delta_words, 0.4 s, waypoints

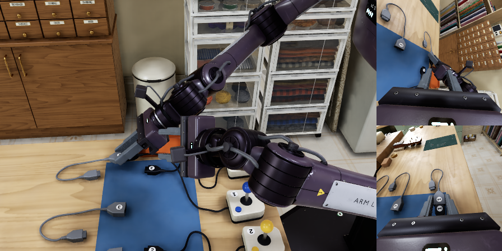R -160 609 654, -77 61 -19, -15 12 98, 29. L -47 505 571, -66 46 59, 1 -78 62, 38. Camera 648, 0 62 78, 100 0 0

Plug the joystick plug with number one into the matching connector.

R left 1 down 21 away 1 tipaway 6 ccw 2 tipleft 3 close 29 L right 0
